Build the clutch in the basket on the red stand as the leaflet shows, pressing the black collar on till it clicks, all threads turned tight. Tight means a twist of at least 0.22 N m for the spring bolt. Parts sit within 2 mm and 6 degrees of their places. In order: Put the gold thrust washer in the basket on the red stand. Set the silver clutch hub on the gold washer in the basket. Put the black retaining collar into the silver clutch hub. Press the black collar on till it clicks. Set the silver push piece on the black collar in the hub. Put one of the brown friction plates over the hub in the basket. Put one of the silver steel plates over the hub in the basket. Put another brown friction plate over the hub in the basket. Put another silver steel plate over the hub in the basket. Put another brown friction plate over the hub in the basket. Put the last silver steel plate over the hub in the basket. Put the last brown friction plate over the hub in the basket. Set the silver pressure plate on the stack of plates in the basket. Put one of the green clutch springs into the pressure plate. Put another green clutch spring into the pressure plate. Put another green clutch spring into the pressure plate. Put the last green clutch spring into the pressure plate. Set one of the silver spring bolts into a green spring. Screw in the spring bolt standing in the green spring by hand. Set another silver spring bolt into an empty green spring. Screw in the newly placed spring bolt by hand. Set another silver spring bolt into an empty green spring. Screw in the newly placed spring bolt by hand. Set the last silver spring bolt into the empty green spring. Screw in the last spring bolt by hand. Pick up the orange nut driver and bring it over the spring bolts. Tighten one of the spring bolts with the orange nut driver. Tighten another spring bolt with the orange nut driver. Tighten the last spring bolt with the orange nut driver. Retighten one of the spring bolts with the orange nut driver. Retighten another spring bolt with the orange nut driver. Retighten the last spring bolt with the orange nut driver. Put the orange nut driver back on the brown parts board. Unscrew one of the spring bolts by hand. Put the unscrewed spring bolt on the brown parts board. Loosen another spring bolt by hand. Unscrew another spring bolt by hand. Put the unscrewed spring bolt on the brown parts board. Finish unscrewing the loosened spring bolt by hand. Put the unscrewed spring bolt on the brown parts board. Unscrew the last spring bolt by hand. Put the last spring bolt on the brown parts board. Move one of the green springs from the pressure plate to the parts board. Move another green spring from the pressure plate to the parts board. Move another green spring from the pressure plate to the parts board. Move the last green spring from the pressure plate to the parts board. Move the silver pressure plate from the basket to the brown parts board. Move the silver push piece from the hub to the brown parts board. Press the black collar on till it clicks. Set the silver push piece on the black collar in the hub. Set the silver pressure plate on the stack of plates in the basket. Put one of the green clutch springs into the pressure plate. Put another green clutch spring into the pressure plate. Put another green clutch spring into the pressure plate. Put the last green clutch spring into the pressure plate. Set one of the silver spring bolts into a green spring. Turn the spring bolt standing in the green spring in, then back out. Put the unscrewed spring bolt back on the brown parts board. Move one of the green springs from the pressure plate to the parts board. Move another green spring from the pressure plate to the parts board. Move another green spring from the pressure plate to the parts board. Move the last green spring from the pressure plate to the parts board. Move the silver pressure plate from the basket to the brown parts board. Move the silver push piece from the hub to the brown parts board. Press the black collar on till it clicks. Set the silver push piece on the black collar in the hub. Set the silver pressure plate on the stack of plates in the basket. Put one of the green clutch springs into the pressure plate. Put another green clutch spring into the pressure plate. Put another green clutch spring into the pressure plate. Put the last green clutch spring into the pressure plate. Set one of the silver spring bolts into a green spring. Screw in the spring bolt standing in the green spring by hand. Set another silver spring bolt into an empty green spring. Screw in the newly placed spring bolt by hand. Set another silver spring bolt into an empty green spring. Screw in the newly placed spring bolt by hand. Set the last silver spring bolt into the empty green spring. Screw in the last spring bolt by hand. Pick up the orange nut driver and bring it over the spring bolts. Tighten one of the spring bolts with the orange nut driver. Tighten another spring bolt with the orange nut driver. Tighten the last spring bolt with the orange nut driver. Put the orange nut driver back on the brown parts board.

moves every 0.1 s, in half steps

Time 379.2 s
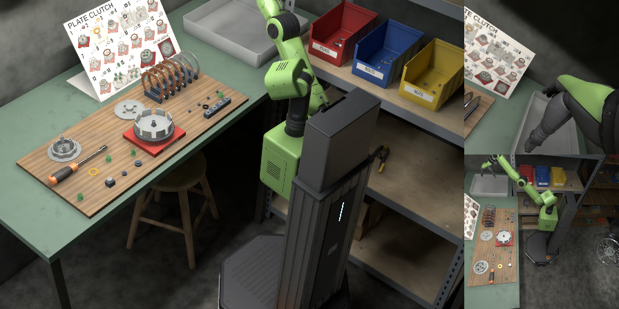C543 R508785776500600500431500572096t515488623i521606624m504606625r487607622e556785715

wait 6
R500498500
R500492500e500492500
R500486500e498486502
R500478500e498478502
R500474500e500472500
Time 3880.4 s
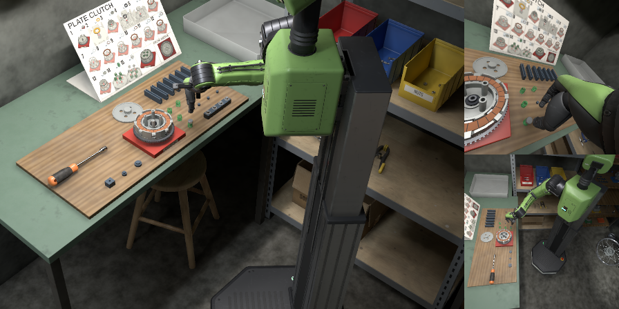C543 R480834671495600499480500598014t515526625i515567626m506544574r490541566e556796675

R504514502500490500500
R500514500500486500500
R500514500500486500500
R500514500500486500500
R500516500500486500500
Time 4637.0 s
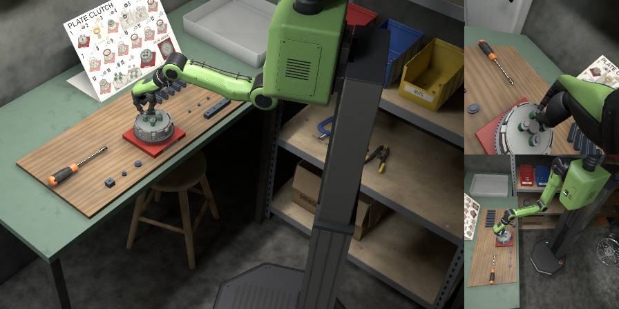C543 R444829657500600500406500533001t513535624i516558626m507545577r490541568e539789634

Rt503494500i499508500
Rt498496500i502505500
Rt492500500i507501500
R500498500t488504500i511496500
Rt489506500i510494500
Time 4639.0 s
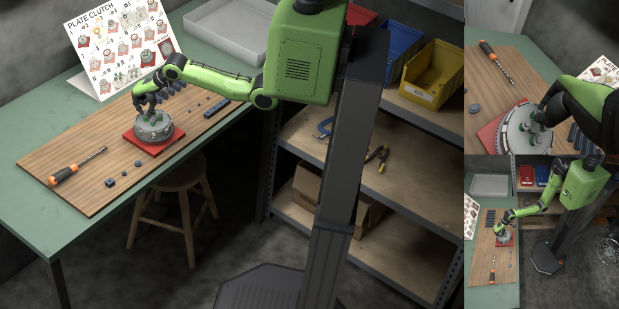C543 R444830656500600500406500533004t516533625i516560626m507545577r490541568e539789634

Rt499496500i500505500
Rt494498500i505502500
Rt489503500i510498500
Rt488506500i511495500
Rt492507500i507494500
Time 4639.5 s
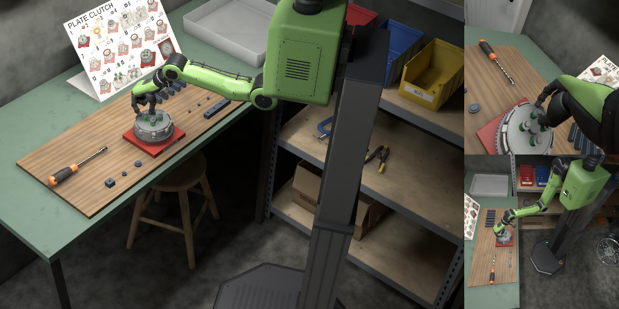C543 R444830656500600500406500533004t504534625i526561626m507545577r490541568e539789634

Rt498507500i501494500
Rt504507499i497493499
Rt506507499i496493498
Rt506503500i497496499
Rt505501500
Rt505500500i497499500
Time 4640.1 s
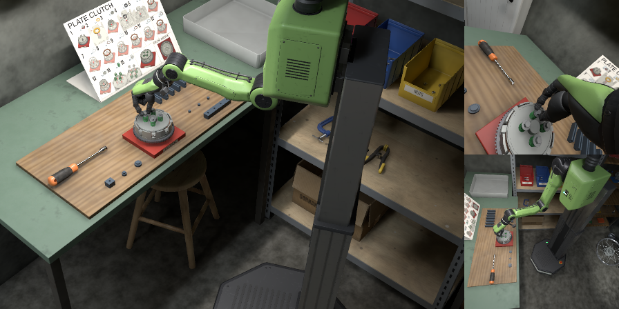C543 R444829656500600500406500533000t506541624i524554625m507545577r490541568e539789634

Rt506500499i497499499
Rt507500500i496499499
Rt508500500i496499499
Rt508501499i496499499
Rt508501499
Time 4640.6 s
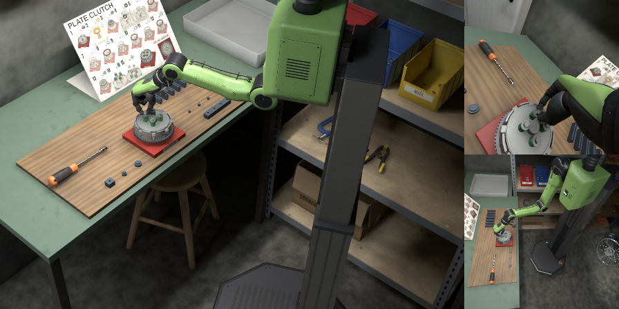C543 R444829657500600500406500533000t510538624i518556625m507545577r490541568e539789634

Rt508502499i498498499
Rt505496501i498504501
Rt504493501i498507501
Ri499507501
Rt497496500i503504500
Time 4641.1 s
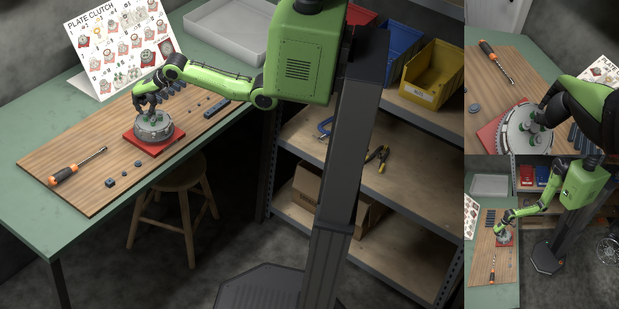C543 R444830656500600500406500533007t515531625i515562626m507545577r490541568e539789634

Rt491501500i508500500
Rt488504500i511496500
R500498500t490506500i510495500
Rt496507500i504494500
Rt502507500i498493499
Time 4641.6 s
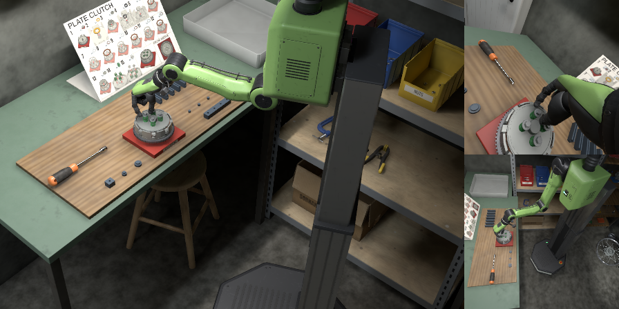C543 R444830656500600500406500533001t502536625i528558626m507545577r490541568e539789634

Rt506507499i496493498
Rt506504500i496495499
Ri498498499
Rt505501500i498499500
Rt505501499i497500499
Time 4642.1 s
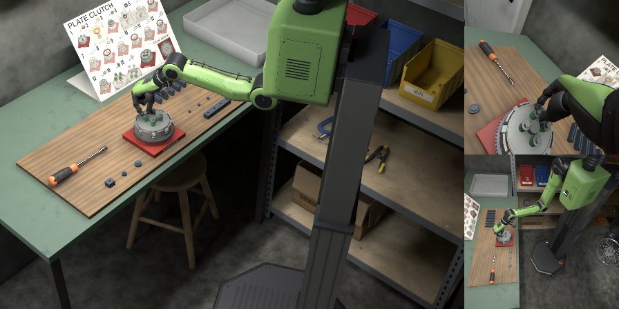C543 R444829656500600500406500533000t506540625i524554625m507545577r490541568e539789634

Rt506501499i496500499
Rt507501499i496500499
Rt508501499i496499499
Rt508502499i496498499
Rt507503499
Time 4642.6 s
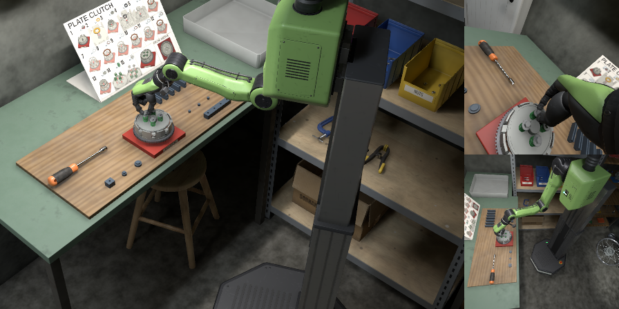C543 R444829656500600500406500533000t512536624i517557625m507545577r490541568e539789634

Rt504498500i498503501
Rt503496500i499506501
Rt502495500i499507501
Rt499496500i501505500
Rt493499500i506501500
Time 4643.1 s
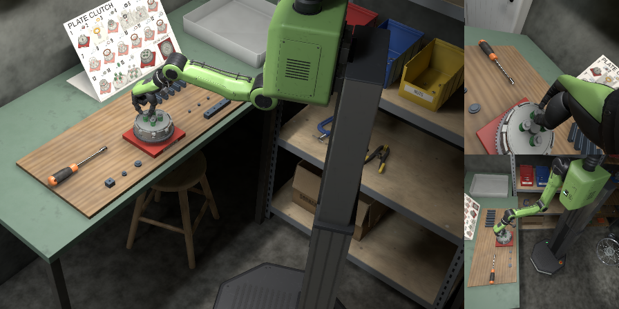C543 R444830656500600500406500533008t515531624i515563626m507545577r490541568e539789634

Rt489503500i511497500
Rt488506500i511494500
Rt493507500i506494500
Rt500507500i500494499
Rt505507500i496493499
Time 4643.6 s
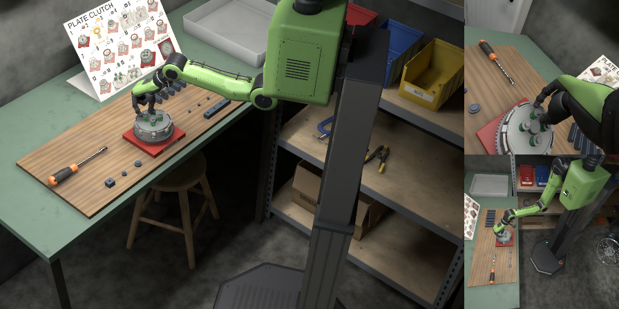C543 R444830656500600500406500533000t503537624i527557626m507545577r490541568e539789634

Rt506506499i496494498
Rt505503500i497497499
hold
Rt505500500i497499500
Rt506500499i497499499
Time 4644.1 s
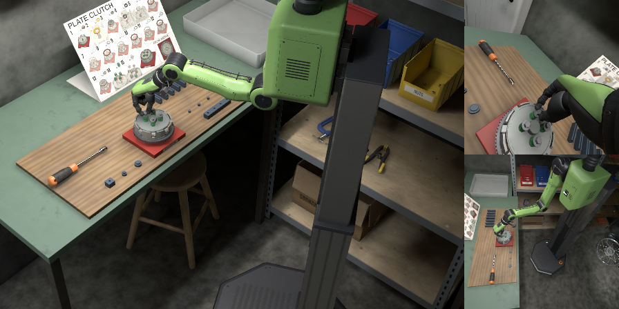C543 R444829656500600500406500533000t507540624i522555625m507545577r490541568e539789634

Rt507500499i496499499
Rt508500499i496499499
Rt508501499i496499499
Rt508502499
hold
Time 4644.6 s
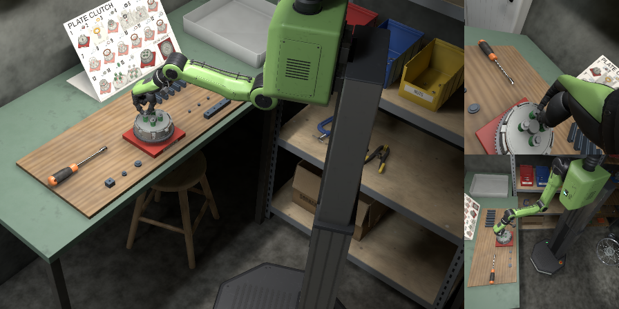C543 R444830657500600500406500533000t512538623i517556625m507545577r490541568e539789634

Rt505495501i499505501
Rt504492501i498508501
Rt502493501i499507501
Rt496497500i504503500
Rt490502500i509499500
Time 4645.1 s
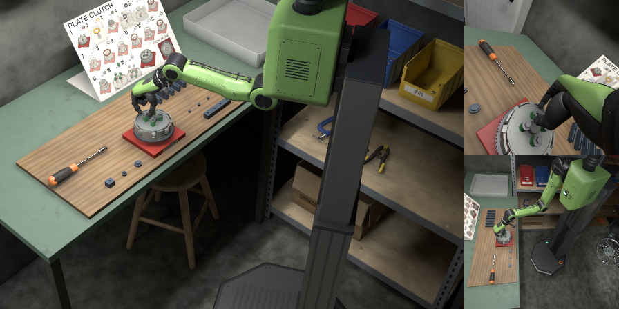C543 R444830656500600500406500533009t513530624i518563626m507545577r490541568e539789634

Rt488505500i511495500
Rt491507500i508494500
Rt498507500i503494500
Rt503507500i498494499
Rt506507499i496493498
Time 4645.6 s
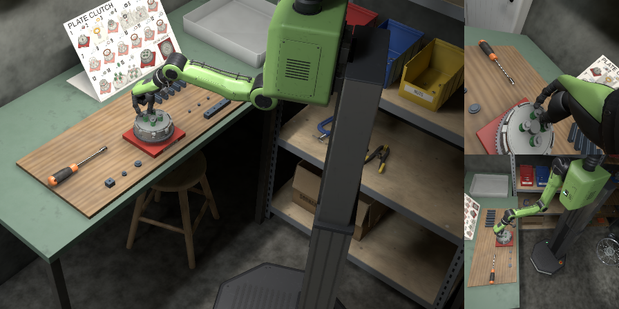C543 R444830656500600500406500533000t504539625i526555625m507545577r490541568e539789634

Rt505504500i496496499
Rt505502500
Rt505501500i498499500
Rt505500499i497500499
Rt506500499i496500499
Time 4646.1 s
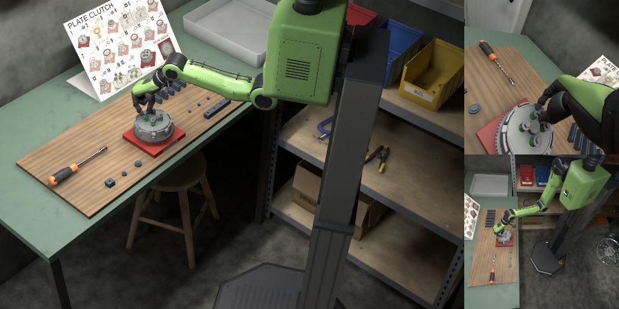C543 R444829656500600500406500533000t507539624i522555625m507545577r490541568e539789634

Rt508501499i496500499
Rt508502499i496499499
Rt508503499i497498499
hold
Rt504498500i498503501
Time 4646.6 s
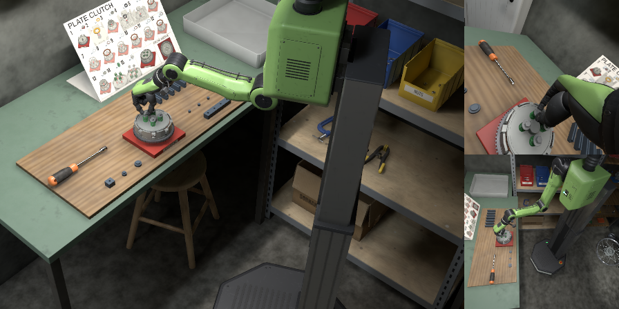C543 R444829656500600500406500533000t514536624i516557625m507545577r490541568e539789634

Rt503495500i499506501
Rt502494500i499507500
Rt498496500i502505500
Rt492500500i507501500
Rt488504500i511496500
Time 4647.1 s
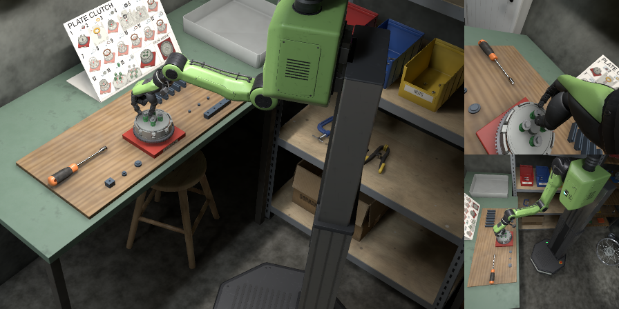C543 R444830656500600500406500533008t511531624i520564626m507545577r490541568e539789634

R500500500t488506500i510494500
Rt495507500i505494500
Rt501507500i499494500
Rt505507500i496493499
Rt506504500
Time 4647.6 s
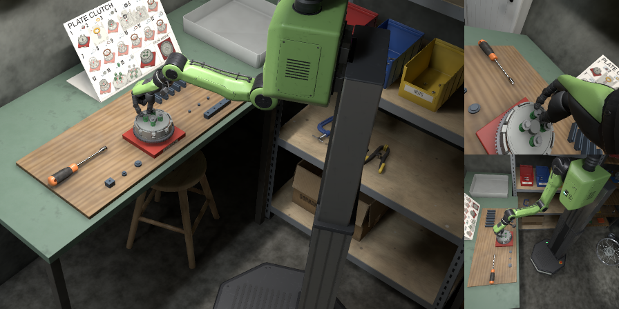C543 R444830656500600500406500533000t505540625i525555625m507545577r490541568e539789634

Ri497497499
Rt505501499
Rt505501499i497499499
Rt506500499i496499499
Rt507500500i496499499
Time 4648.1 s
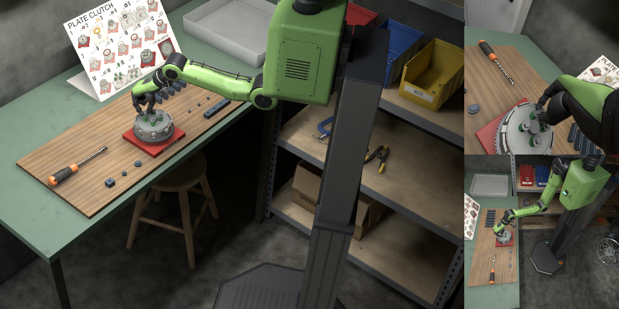C543 R444830656500600500406500533000t508539624i521555625m507545577r490541568e539789634

Rt508501500i496499499
Rt508501499i496499499
Rt508502499
Rt505497501i498503501
Rt504495501i499506501
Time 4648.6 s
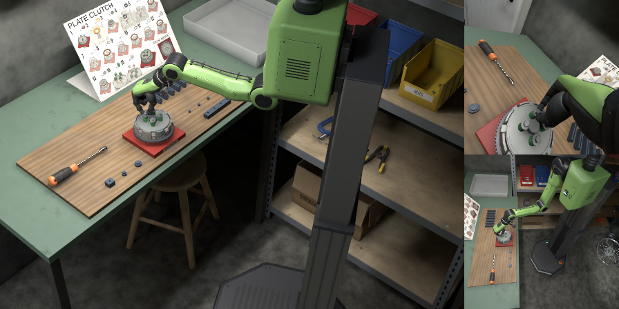C543 R444830657500600500406500533001t513536624i516558625m507545577r490541568e539789634

Rt504493501i499508501
Rt501495500i501505500
Rt494498500i505502500
Rt489502500i510498500
Rt488506500i511495500
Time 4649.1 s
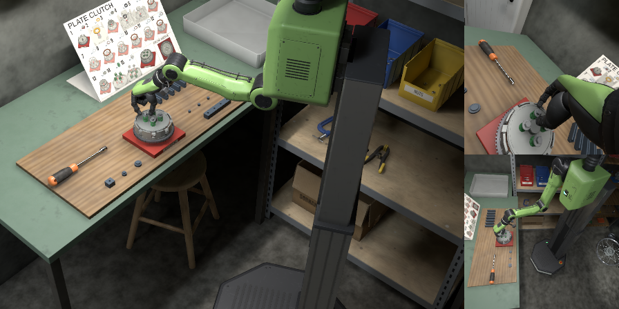C543 R444830656500600500406500533007t507531625i523563626m507545577r490541568e539789634

Rt493507500i507494500
Rt499507499i501493499
Rt504507499i497493499
Rt506507499i496493498
Rt505503500i497497499
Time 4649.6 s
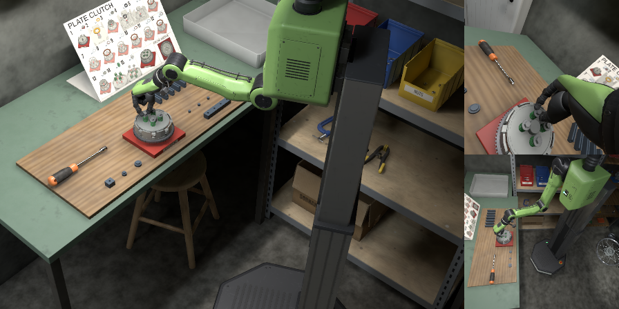C543 R444830656500600500406500533000t506540624i525553625m507545577r490541568e539789634

hold
Rt505501500i498500500
Rt506501500i497500500
Rt507500499i496500499
Rt507501499i495500499
Rt508502499i496499499
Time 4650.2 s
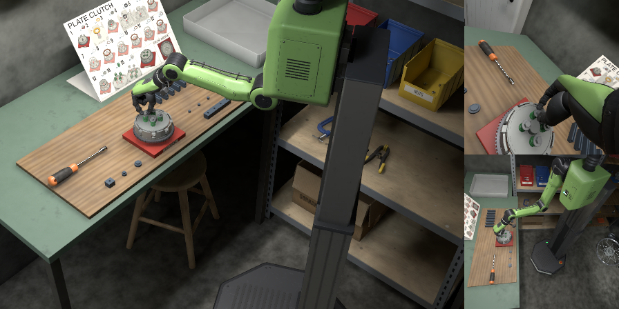C543 R444829656500600500406500533000t510537624i519557625m507545577r490541568e539789634

Ri497498499
Rt506504499
Rt504497500i498504501
Rt504494500i499506501
Rt502494500i499506500
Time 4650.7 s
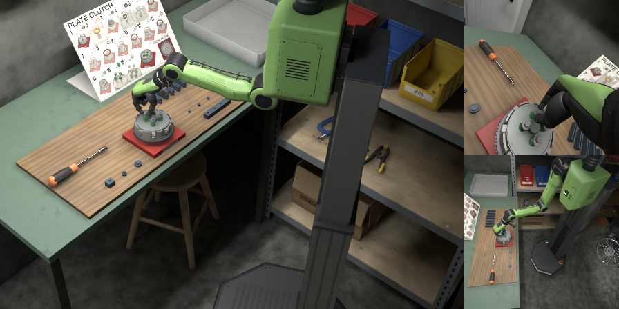C543 R444830656500600500406500533006t516532624i515561626m507545577r490541568e539789634

Rt497497500i503504500
Rt491501500i508500500
Rt488504500i511496500
Rt490506500i510494500
Rt496507500i504494500
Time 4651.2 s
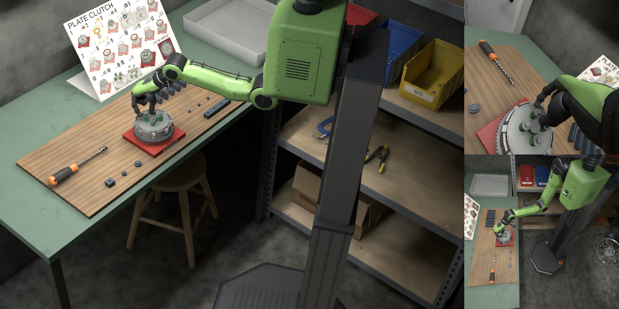C543 R444830656500600500406500533002t503535624i528559626m507545577r490541568e539789634

Rt502507500i498493499
Rt505507500i495493499
Rt506504500
hold
Rt505501499i498499499
